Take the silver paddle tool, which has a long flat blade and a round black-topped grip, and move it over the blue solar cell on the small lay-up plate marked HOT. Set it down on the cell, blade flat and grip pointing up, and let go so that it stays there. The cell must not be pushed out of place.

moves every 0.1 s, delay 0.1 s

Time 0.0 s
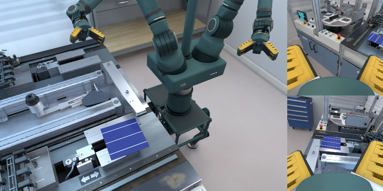C545 R444624456543516411416471454087e486587547 L613628437460520411411514543087e638566547

hold
R492503498501501500500
R481508494503501500500
R466514488506502499500
R453518483509504499500
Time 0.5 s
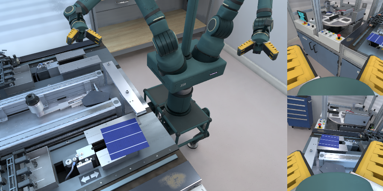C545 R438627455542519411416472454087e484588545 L613628437460520411411514543087e637566547

R446521481512506499500
R444522481514506499500
R443523481515507499500
R441524480516508499500
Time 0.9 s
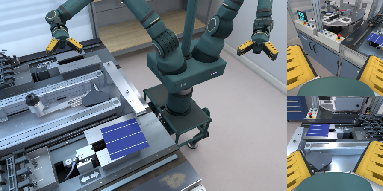C545 R416635447537533413412482456087e469591532 L613628437460520411411514543087e638566547

R442525480516508499500
R443526480516508499500
R446531479516508499500
R449536479515507499500
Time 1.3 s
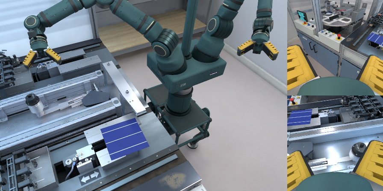C545 R392646439529551419408493462087e454602516 L613628437460520411411514543087e638566547

R459539480512506499500
R470540483509505500500
R483534488506504500500
R492527492
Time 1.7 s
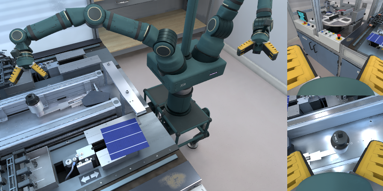C545 R377662431525563427405500468087e443619500 L613628437460520411411514543087e638566547

R498517496
hold
R500501500
hold
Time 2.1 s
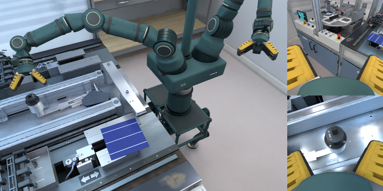C545 R376667429524564427405500469087e442624498 L613628437460520410411514543087e637566547

hold
R501507495
R504515486
R507523478
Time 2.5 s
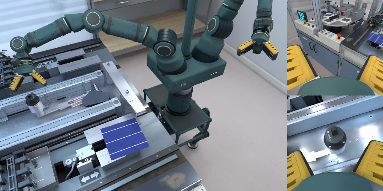C545 R377669428524564427405500469087e441624498 L613628437460520410411514543087e638566547

R509527473
R508525477500501500500
R506519483
R503510491
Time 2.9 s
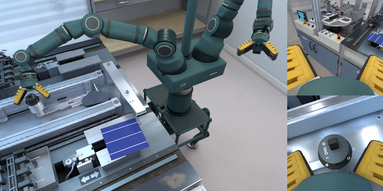C545 R380679418524564427405500470087e440628494 L613628437460520411411514543087e638566547

hold
R500500499
hold
R500500500500500500460
R500500500500500500460
R500500500500500500460
hold
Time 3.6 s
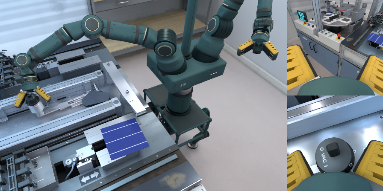C545 R381681416523564427405500470087e440629493 L613628437460520411411514543087e637566547

hold
R500500500500500500460
R500500500500500500460
R500499500500500501490
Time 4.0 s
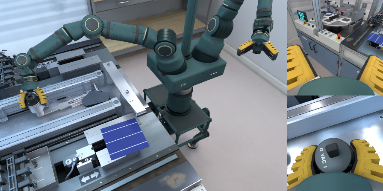C545 R381681417524564427405501470054e440629493 L613628437460520411411514543087e637566547

R500499500500500501490
R500499500500500500490
hold
R496494499
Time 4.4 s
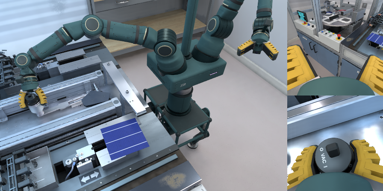C545 R381681417523564427405500470054e440629493 L613628437460520411411514543087e637566547

R489485497502502499500
R483478496502502501500
R480475495501502504500
R479474496498502508500
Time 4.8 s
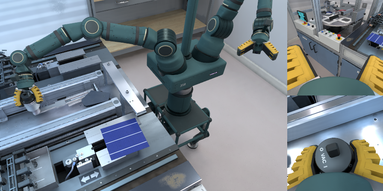C545 R377676415522565428404500471054e440631489 L613628437460520411411514543087e637566547

R480470496495501510500
R483466499494501510500
R489463501495501507500
R496460505497502504500
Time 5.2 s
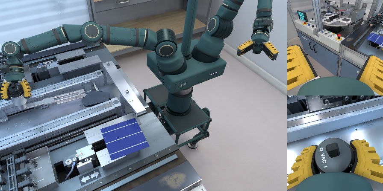C545 R368664414512563424405486473054e440632484 L613628437460520411411514543087e638566547

R503460507499502501500
R510463507501503497500
R516470503502504495500
R522479496502506494500
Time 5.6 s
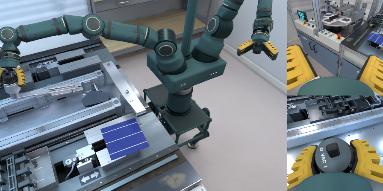C545 R369648416508562422404483477054e442623487 L613628437460520410411514543087e638566547

R528486489502508493500
R534492483502510493500
R538498480502511494500
R542503477501512495500
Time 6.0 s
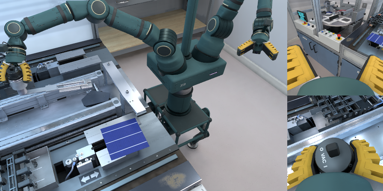C545 R380642412504563422401492488054e449607494 L613628437460520410411514543087e638566547

R546506475501514495500
R549509475501514496500
R550511476501514497500
R551512478501515498500
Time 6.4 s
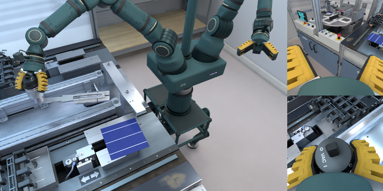C545 R401645400491563423401498511054e465587494 L613628437460520410411514543087e637566547

R551512479500515498500
R551512480500514498500
R552512481500513497500
R551511484501512498500
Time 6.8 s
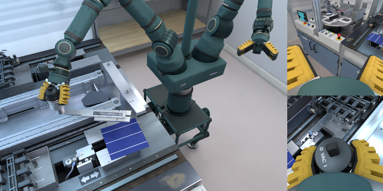C545 R420650392477563426405500530054e474580490 L613628437460520410411514543087e637566547

R552511486501511498500
R547511489500509498500
R543511492500507498500
R537510496500506499500
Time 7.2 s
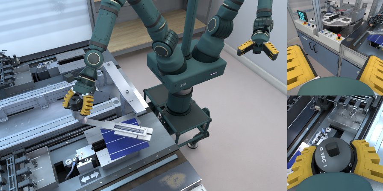C545 R441655386466564431411502546054e484574483 L614628437460520410411514543087e637566547

R532510500501505500500
R525510503501504500500
R518509504501503500500
R509506504501501500500
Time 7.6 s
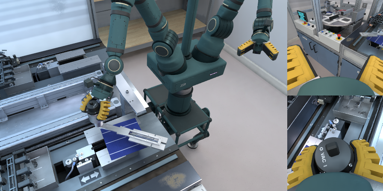C545 R455660386460564435415501553054e489572480 L613628437460520410411514543087e637566547

hold
R501500500500500500500
hold
hold
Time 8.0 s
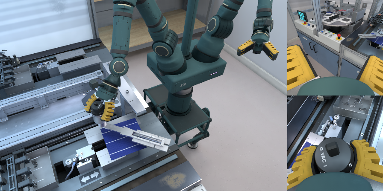C545 R457661387459564436416500554054e489572479 L613628437460520410411514543087e637566547

R500501500
R500508501498500500500
R500516501496500500500
R500517500
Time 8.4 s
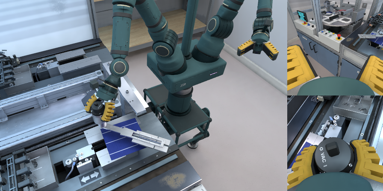C545 R457663387458564435416500554054e486574480 L614628437460520411411514543087e637566547

R500511499
R502504499
R501501501
hold
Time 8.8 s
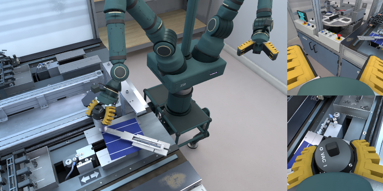C545 R457667387458562433416501554054e476579481 L614628437460520410411514543087e638566547

hold
R500499500
hold
hold
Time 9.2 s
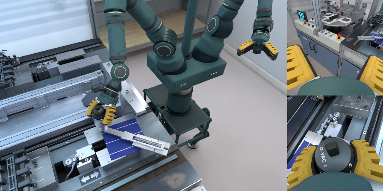C545 R457667387458562434416501554054e477579481 L613628437460520411411514543087e638566547

hold
R500500500500500500528
hold
hold
hold
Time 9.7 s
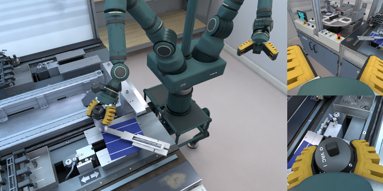C545 R457667387458562434416501554065e476579481 L613628437460520411411514543087e637566547

hold
hold
hold
R503496505504504502500
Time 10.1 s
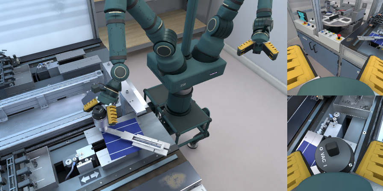C545 R457667387458562434416501554087e476579481 L613628437460520411411514543087e637566547

R508491511510508505500
R514489517511507505500
R516492522509505503500e580472482
R515495526507504500500e578480487
